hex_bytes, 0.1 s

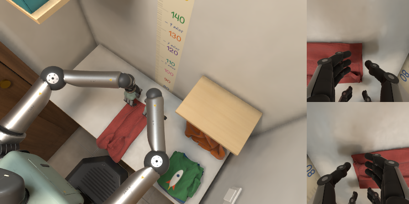R 5 1111 359, -2 100 9, -65 6 -76, 34, tips 0 -27 145, 23 25 146, 0 25 147, -23 25 147. L -101 1113 441, 9 100 -1, 65 -5 76, 34, tips 0 27 145, 23 -25 147, 0 -25 146, -23 -25 146. Base. Camera 1176, 1 94 35, 100 -1 0

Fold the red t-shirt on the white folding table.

7F37FD8147DF8087F4BA680080080080080080080080080080080080080E80280D81F80E7F0BC9800800800800800800800800800800800800800800800
